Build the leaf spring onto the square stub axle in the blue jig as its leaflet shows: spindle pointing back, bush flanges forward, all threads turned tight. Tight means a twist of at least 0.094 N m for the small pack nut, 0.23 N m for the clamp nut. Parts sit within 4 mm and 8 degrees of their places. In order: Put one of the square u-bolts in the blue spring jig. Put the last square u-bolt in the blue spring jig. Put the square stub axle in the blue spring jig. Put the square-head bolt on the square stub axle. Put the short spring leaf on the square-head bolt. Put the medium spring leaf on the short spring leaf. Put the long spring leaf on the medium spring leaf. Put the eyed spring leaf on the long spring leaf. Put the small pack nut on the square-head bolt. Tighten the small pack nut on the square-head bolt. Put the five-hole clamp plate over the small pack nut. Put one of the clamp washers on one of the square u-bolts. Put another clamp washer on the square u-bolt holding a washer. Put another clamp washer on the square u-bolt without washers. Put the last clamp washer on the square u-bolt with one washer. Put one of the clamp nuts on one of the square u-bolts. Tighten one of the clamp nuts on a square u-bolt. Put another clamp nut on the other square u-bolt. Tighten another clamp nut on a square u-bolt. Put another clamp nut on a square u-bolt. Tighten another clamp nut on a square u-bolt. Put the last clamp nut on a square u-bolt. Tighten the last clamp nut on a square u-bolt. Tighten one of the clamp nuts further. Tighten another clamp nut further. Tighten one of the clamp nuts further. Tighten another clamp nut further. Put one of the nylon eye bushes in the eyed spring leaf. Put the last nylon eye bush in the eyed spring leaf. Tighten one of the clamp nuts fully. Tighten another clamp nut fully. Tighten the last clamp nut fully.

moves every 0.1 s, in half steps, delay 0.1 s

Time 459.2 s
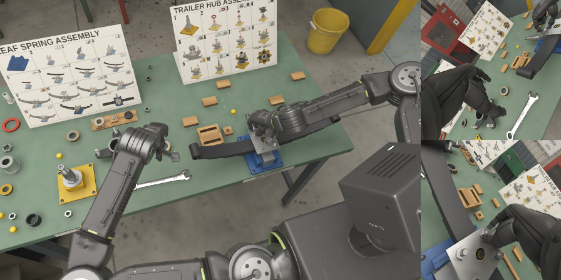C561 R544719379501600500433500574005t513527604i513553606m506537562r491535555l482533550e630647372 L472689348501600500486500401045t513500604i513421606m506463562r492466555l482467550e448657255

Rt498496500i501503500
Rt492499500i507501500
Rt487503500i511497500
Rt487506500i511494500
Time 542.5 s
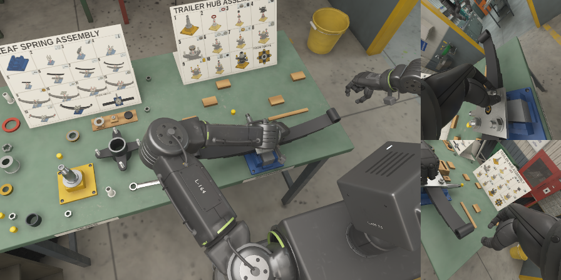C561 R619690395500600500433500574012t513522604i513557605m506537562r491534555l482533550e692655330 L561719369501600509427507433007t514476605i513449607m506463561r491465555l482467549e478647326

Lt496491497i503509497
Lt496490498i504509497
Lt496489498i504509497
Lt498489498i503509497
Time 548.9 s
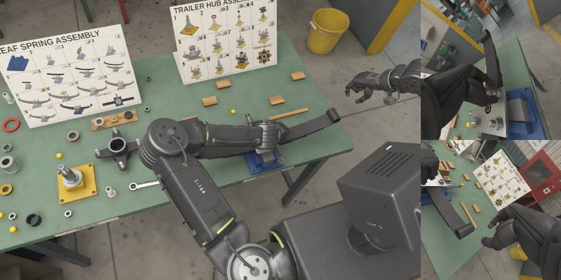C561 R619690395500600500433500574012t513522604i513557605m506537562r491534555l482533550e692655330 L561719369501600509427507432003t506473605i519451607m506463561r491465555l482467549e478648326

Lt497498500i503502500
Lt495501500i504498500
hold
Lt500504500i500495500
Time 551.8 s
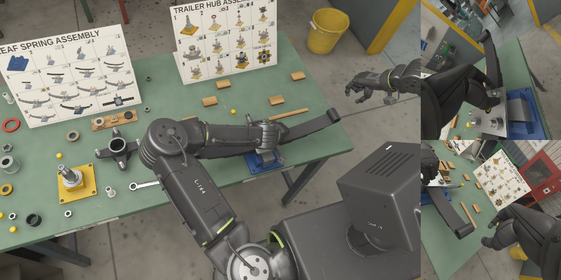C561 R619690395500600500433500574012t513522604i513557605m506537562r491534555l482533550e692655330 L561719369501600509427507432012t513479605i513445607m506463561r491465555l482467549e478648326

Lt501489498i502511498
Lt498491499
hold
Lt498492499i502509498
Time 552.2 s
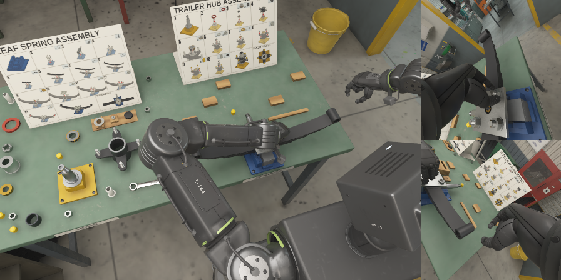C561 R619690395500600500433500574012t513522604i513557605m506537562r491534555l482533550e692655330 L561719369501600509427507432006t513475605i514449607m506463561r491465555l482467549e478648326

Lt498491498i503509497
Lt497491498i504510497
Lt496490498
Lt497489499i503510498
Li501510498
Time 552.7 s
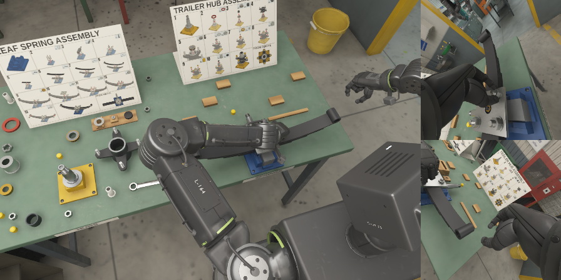C561 R619690395500600500433500574012t513522604i513557605m506537562r491534555l482533550e692655330 L561719369501600509427507432005t509474605i518450607m506463561r491465555l482467549e478648326

Lt500489499
Lt497498499i503500499
Lt495501499i505498500
Lt496502499i503497500
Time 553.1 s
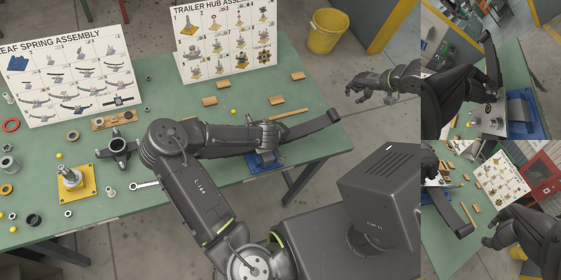C561 R619690395500600500433500574012t513522604i513557605m506537562r491534555l482533550e692655330 L561719369501600509427507432001t504472606i522453607m506463561r491465555l482467549e478648326

Lt501505500i498495500
Lt508506500i492494500
Lt513506500i489494500
Lt511502500i491498500
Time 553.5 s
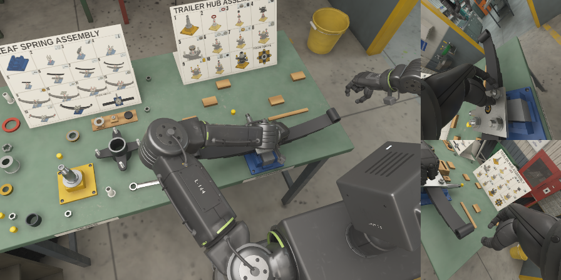C561 R619690395500600500433500574012t513522604i513557605m506537562r491534555l482533550e692655330 L561719369501600509427507432006t502475605i523449607m506463561r491465555l482467549e478648326

Lt507498499i495503499
Lt503493499i499508499
Lt501490498i501510498
Lt498492499i501509499
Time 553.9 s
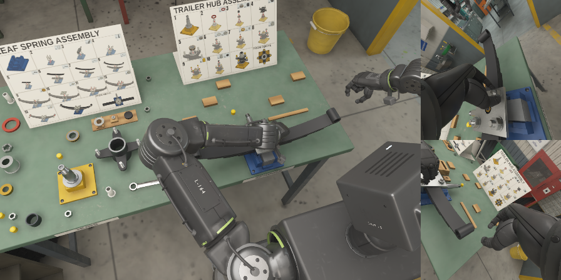C561 R619690395500600500433500574012t513522604i513557605m506537562r491534555l482533550e692655330 L561719369501600509427507432008t514476604i513448606m506463561r491465555l482467549e478648326

Li501509498
Lt497493499i502509498
Lt496492498i503509497
Lt496491498i504509497
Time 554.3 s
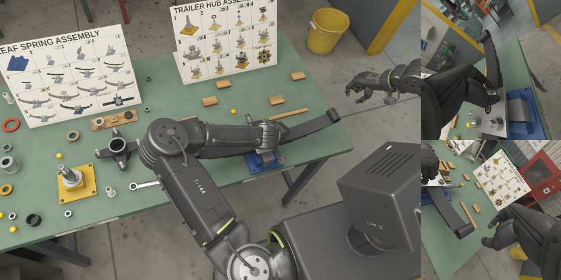C561 R619690395500600500433500574012t513522604i513557605m506537562r491534555l482533550e692655330 L561719369501600509427507432006t513475605i513449607m506463561r491465555l482467549e478648326

Lt496490498i504510497
Li503510498
Lt498489499i502510498
Li501510498
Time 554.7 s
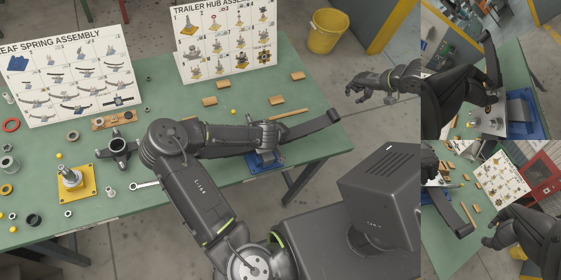C561 R619690395500600500433500574012t513522604i513557605m506537562r491534555l482533550e692655330 L561719369501600509427507432004t508473605i519451607m506463561r491465555l482467549e478648326

Lt496497500i503502500
Lt495500499i504499499
Li504497500
Lt500504500i501495500
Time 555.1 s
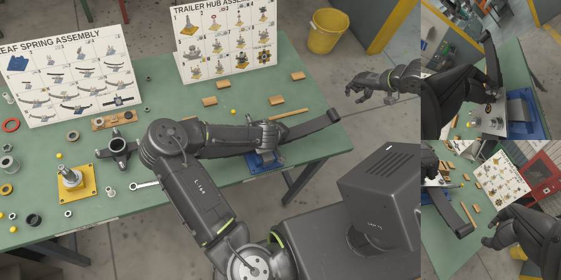C561 R619690395500600500433500574012t513522604i513557605m506537562r491534555l482533550e692655330 L561719369501600509427507432001t503472605i523453607m506463561r491465555l482467549e478648326

L499500497t505506500i495492500
Lt511507500i491491500
Lt512505500i490493500
Lt508500500i493498499
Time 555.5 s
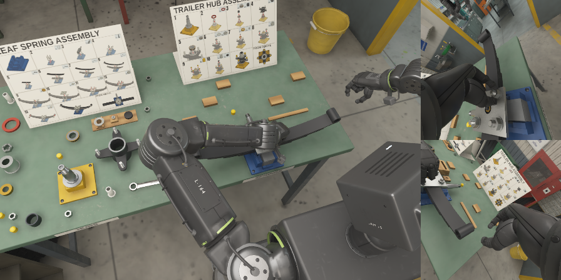C561 R619690395500600500433500574012t513522604i513557605m506537562r491534555l482533550e692655330 L561719369501600509427507432008t506477605i519450608m506463561r491465555l482467549e478648326

Lt504494499i497503498
Lt501490499i500508498
Lt499490499i502509498
Li501508498
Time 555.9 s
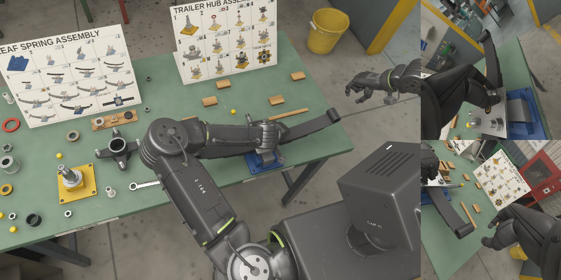C561 R619690395500600500433500574012t513522604i513557605m506537562r491534555l482533550e692655330 L561719369501600509427507432007t514476605i513450607m506463561r491465555l482467549e478648326

Lt498492498i502508498
Lt497491498
Li504508497
Lt497490498i504509497
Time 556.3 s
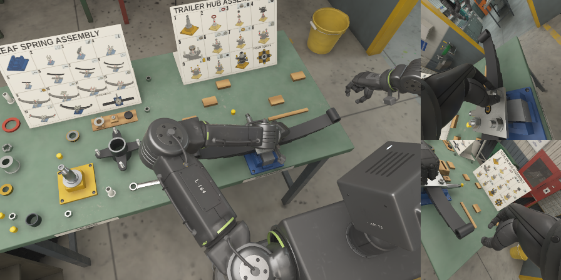C561 R619690395500600500433500574012t513522604i513557605m506537562r491534555l482533550e692655330 L561719369501600509427507432006t512475605i514450607m506463561r491465555l482467549e478648326

Lt497489498
Lt498489498i502509497
Lt500489498
Lt497496500i503501500
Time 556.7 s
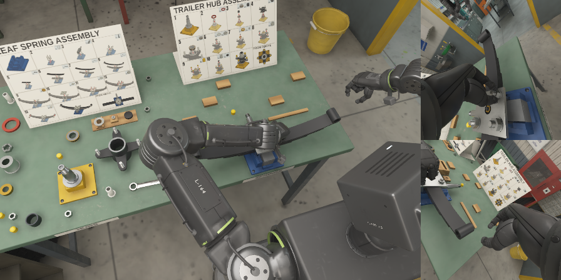C561 R619690395500600500433500574012t513522604i513557605m506537562r491534555l482533550e692655330 L561719369501600509427507432004t507474605i519452607m506463561r491465555l482467549e478648326

Lt497499500i504499500
Lt496500500i505497500
Lt498502500i502496500
Lt503505500i498493500
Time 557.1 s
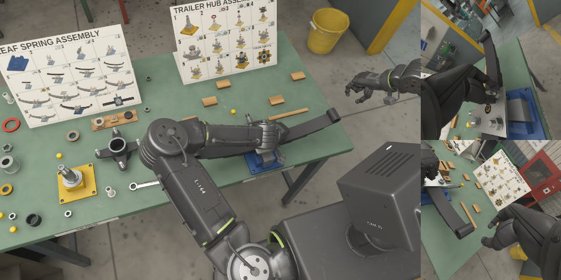C561 R619690395500600500433500574012t513522604i513557605m506537562r491534555l482533550e692655330 L561719369501600509427507432001t502472605i524454607m506463561r491465555l482467549e478648326

Lt509506500i492491500
Lt512506500i489492500
Lt510502499i491496499
Lt506497499i496501499
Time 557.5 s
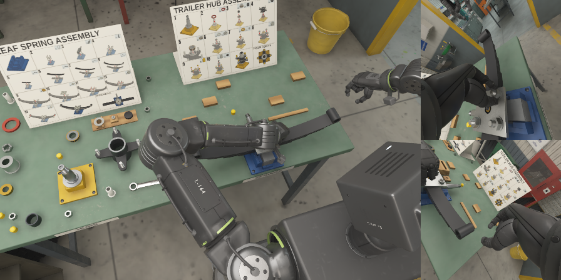C561 R619690395500600500433500574012t513522604i513557605m506537562r491534555l482533550e692655330 L561719369501600509427507432009t508478605i517449608m506463561r491465555l482467549e478648326

Lt503492498i500506498
Lt500490499i501509498
Lt498491499
Li501508498
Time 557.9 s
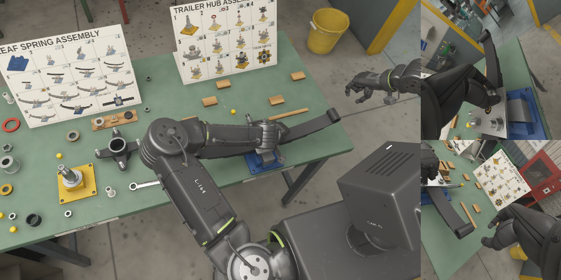C561 R619690395500600500433500574012t513522604i513557605m506537562r491534555l482533550e692655330 L561719369501600509427507432007t514476605i513449607m506463561r491465555l482467549e478648326

Lt497492498i502508497
Lt497491498i503509498
Lt497490498i504509497
Lt497490498i504509497
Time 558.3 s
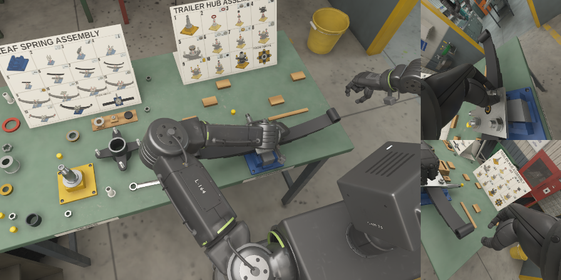C561 R619690395500600500433500574012t513522604i513557605m506537562r491534555l482533550e692655330 L561719369501600509427507432006t511475605i514450607m506463561r491465555l482467549e478648326

Lt498489498i504509497
Lt499489498
Lt500489499i500508498
Lt497497500i502499500
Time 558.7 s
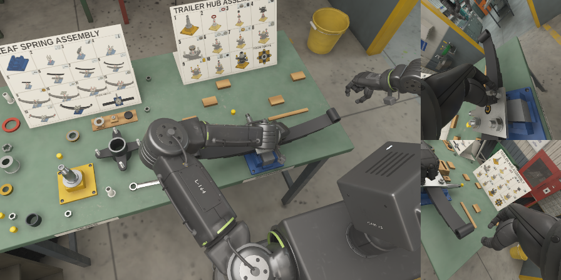C561 R619690395500600500433500574012t513522604i513557605m506537562r491534555l482533550e692655330 L561719369501600509427507432002t505473605i521454607m506463561r491465555l482467549e478648326

Lt496500500i505497500
Lt496501500i504496500
Lt501504500i501494500
Lt507506500i494492500
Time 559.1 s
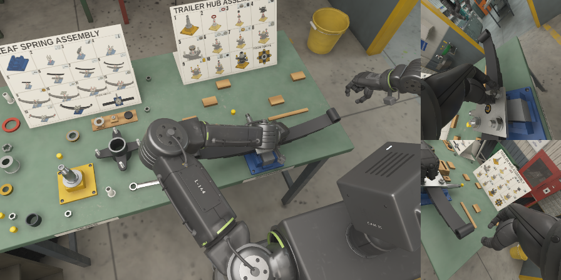C561 R619690395500600500433500574012t513522604i513557605m506537562r491534555l482533550e692655330 L561719369501600509427507432002t501473605i524454607m506463561r491465555l482467549e478648326

Lt512506500i490491500
Lt512504499i490493499
Lt508499499i494498499
Lt503494499i498505498
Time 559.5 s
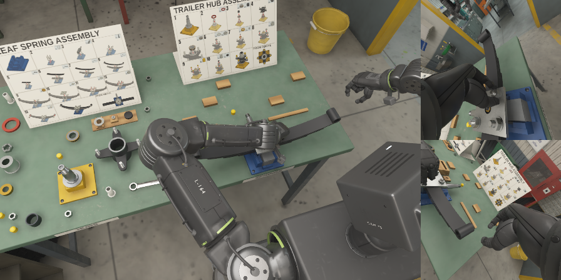C561 R619690395500600500433500574012t513522604i513557605m506537562r491534555l482533550e692655330 L561719369501600509427507432011t511478605i515447608m506463561r491465555l482467549e478648326

Lt501490498i501510498
Lt498491498
Lt498492499i502509498
Lt497492499
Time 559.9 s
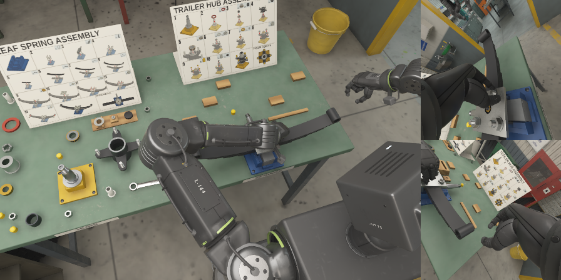C561 R619690395500600500433500574012t513522604i513557605m506537562r491534555l482533550e692655330 L561719369501600509427507432007t514475605i513449607m506463561r491465555l482467549e478648326

Lt497492499i503509498
Lt497491498i504510497
Lt497490498
Lt497490498i503510497
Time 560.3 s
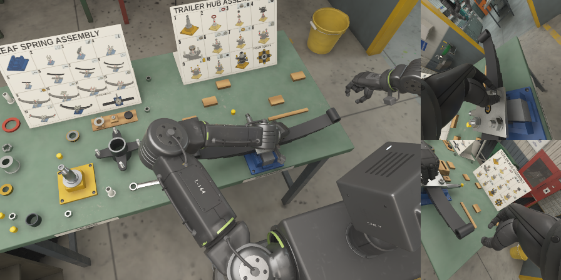C561 R619690395500600500433500574012t513522604i513557605m506537562r491534555l482533550e692655330 L561719369501600509427507432006t511475605i516449607m506463561r491465555l482467549e478648326

Lt498489499i502510498
Li501510498
Lt496497500i502502500
Lt495499499i503499499
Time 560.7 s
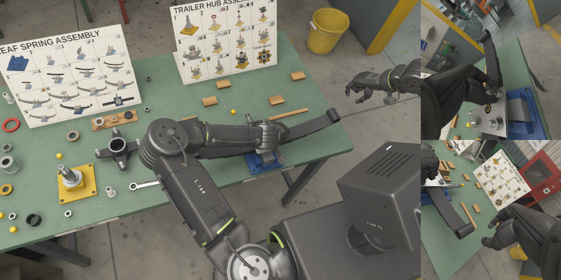C561 R619690395500600500433500574012t513522604i513557605m506537562r491534555l482533550e692655330 L561719369501600509427507432002t506473606i521452607m506463561r491465555l482467549e478648326

Lt495501499i504498500
Lt498502499i502496499
Lt504505500i496494500
Lt510506500i490494500
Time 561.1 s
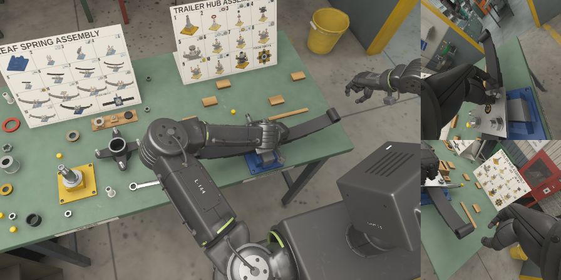C561 R619690395500600500433500574012t513522604i513557605m506537562r491534555l482533550e692655330 L561719369501600509427507432003t501473605i525451607m506463561r491465555l482467549e478648326

Lt513505500i489495500
Lt510501500i492500500
Lt505496499i497505499
Lt501491499i500510499
